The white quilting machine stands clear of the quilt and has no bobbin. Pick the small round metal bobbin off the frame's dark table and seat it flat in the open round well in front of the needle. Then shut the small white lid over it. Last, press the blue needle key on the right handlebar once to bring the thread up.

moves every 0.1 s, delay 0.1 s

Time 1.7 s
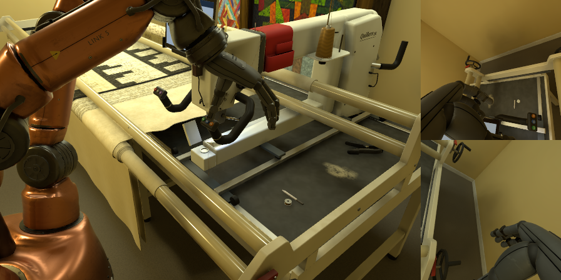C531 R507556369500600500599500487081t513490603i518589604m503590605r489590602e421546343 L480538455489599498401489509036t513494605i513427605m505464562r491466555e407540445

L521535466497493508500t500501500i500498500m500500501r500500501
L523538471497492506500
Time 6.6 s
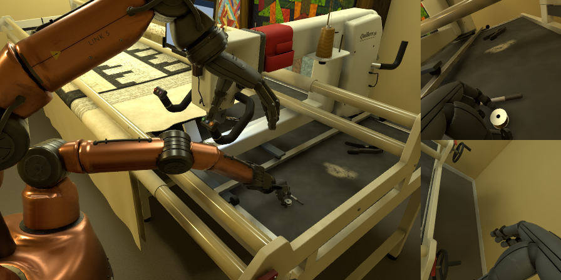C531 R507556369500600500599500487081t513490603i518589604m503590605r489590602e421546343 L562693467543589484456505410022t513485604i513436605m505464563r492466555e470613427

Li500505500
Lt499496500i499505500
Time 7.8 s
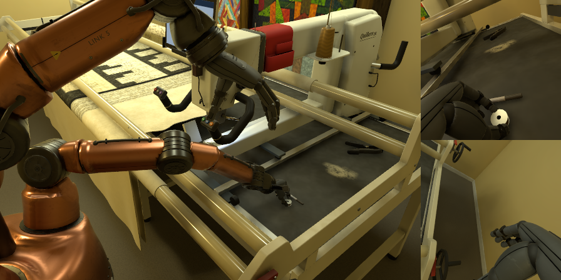C531 R507556369500600500599500487081t513490603i518589604m503590605r489590602e421546343 L562693467543589484456505410011t513478604i514446605m505463559r492466552e470613427

Lm500500497
L500498500t500495499i500504499r500499499
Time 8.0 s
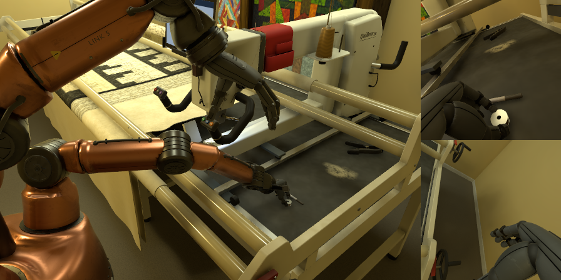C531 R507556369500600500599500487081t513490603i518589604m503590605r489590602e421546343 L562693467543589484456505410011t513479604i513446605m505463557r492466551e470613427

L499493500
L497487499500499500500
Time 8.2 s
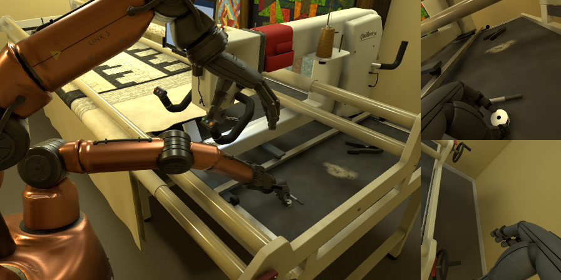C531 R507556369500600500599500487081t513490603i518589604m503590605r489590602e421546343 L562693467543589484456505410011t513479604i513446605m506463556r492466550e470613427

L489477498500498500500
L478469497500497501500
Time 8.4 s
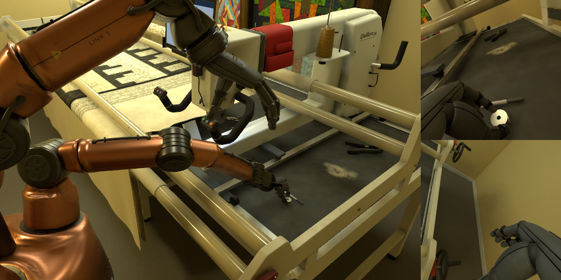C531 R507556369500600500599500487081t513490603i518589604m503590605r489590602e421546343 L561690466543589484457505410011t513479604i513446605m506463556r492465550e470610426

L466467495499496502500t500494499
L459471495499495502500
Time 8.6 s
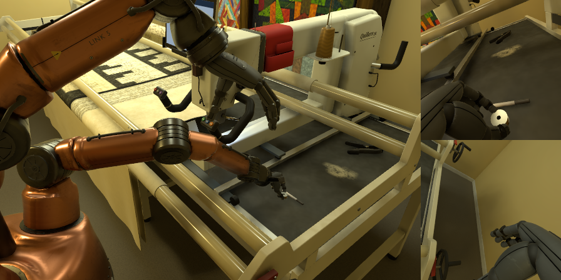C531 R507556369500600500599500487081t513490603i518589604m503590605r489590602e421546343 L555683465543589485459504409011t513479604i513446605m506463556r492465550e470601422

L460478495499494502500t500493499i501506499r500500499
L464483496499495502500t500492498i501507498m500499499
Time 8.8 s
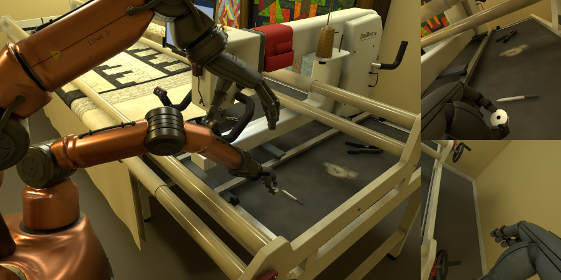C531 R507556369500600500599500487081t513490603i518589604m503590605r489590602e421546343 L546677464542589486463503407011t513478604i513446605m506463556r492465550e467591416

L471488497499496501500t500491498i501509498m500499498r500499498
L474490497499496501500t500493498i501508498
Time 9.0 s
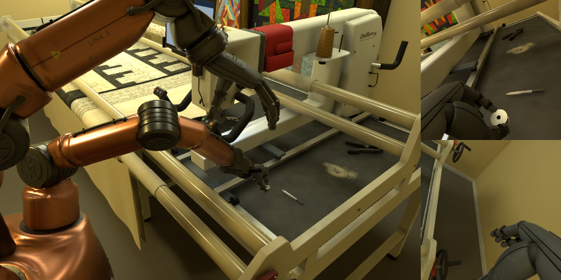C531 R507556369500600500599500487081t513490603i518589604m503590605r489590602e421546343 L539674463542590487466502406011t513478604i513446605m506463555r492465549e464584412

L468489497499496502500t501494499i501506499
L459485497499495502500t501496499i501504499
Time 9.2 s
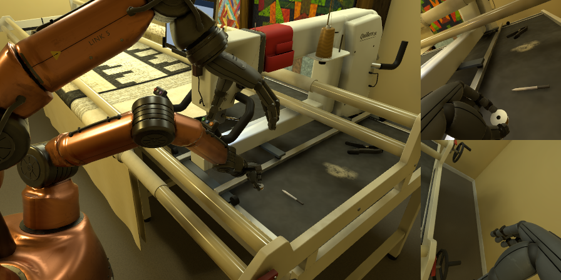C531 R507556369500600500599500487081t513490603i518589604m503590605r489590602e421546343 L531671463541590487469501405011t513478604i513446605m506462554r492464548e461578407

L452484499499494501500m500500501r500501501e482476481
L451484502498493501500t500495499i501505499e482477484
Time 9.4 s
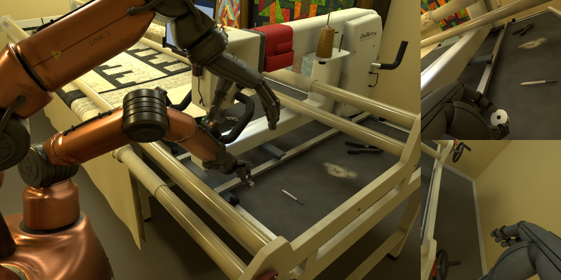C531 R507556369500600500599500487081t513490603i518589604m503590605r489590602e421546343 L524668462541590488473500404012t513478604i513446605m506462554r492464548e459575406

L457487505498494501500t500494498i501506498e484480492
L463491507499495500500t500492498i501508498e488484497
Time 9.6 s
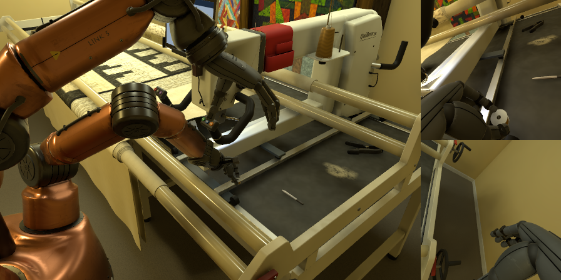C531 R507556369500600500599500487081t513490603i518589604m503590605r489590602e421546343 L513665463541590489478498403012t513478604i513445605m506462555r492465549e455570402

L470494509499496500500t500494498i500506498m500500499r500499499e492489501
L475495511499497499500t500496499i500504499m500501500e494492504
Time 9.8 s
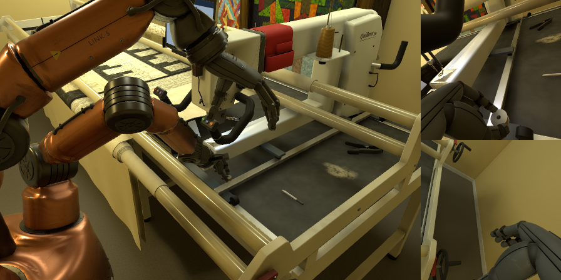C531 R507556369500600500599500487081t513490603i518589604m503590605r489590602e421546343 L504663465542590490481498402011t513478604i513446605m506462555r492465549e451565401

L470494518500496499500r500500501e494491508
L464493524500495498500m500500501e495490513
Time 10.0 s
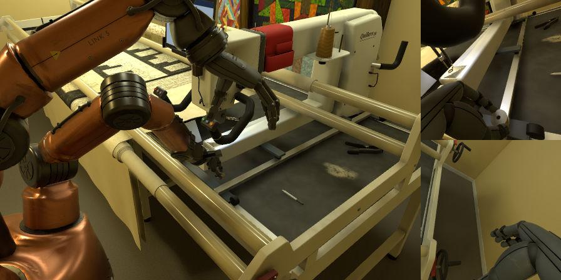C531 R507556369500600500599500487081t513490603i518589604m503590605r489590602e421546343 L500662467543590490483497401011t513478604i513446605m506463554r492464548e451564402

L464492527499495497500m500500501e496490518
L469493526499495497500e497492519
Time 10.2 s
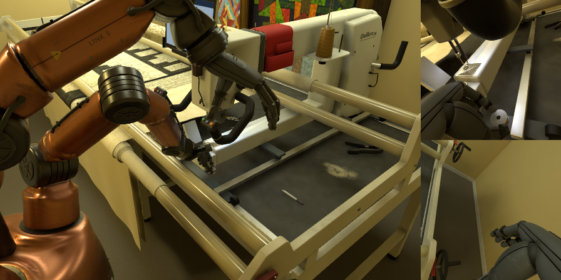C531 R507556369500600500599500487081t513490603i518589604m503590605r489590602e421546343 L490660474546589492488497401011t513478604i513446605m506463555r492465550e449561406

L476495522500496497500e497494517
L482495520501496498500e498496516
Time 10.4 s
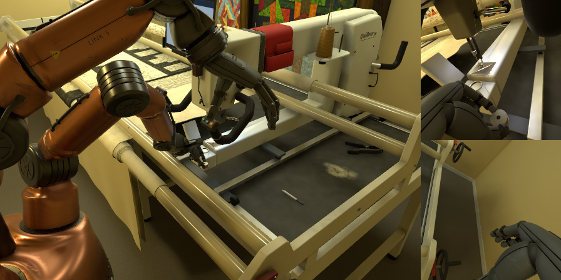C531 R507556369500600500599500487081t513490603i518589604m503590605r489590602e421546343 L486659478547588493490497401011t513478604i513446605m506463555r492465550e449560408

L482492526501494498500e498496516
L480489533502492499500
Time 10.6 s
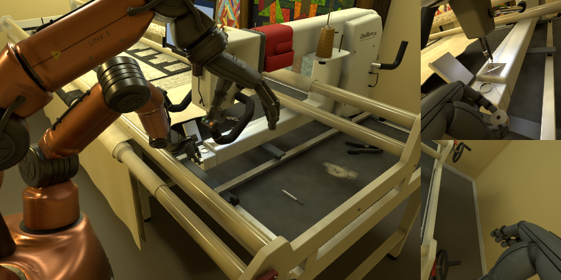C531 R507556369500600500599500487081t513490603i518589604m503590605r489590602e421547343 L483658483549587495493498400011t513478604i513446605m506463555r492465550e448559412

L485487536503489501500
L493485535504488502500
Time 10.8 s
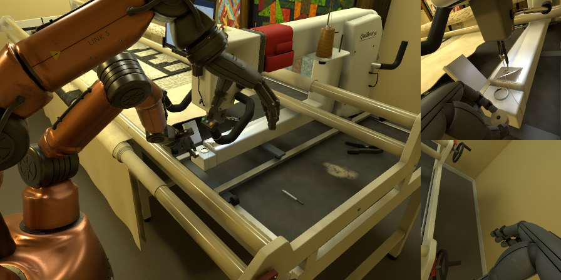C531 R507556369500600500599500487081t513490603i518589604m503590605r489590602e421546343 L478655491550587500500499400011t513478604i513446605m506463555r492465550e448558416

L499488526504490503500
L502492515503494502500
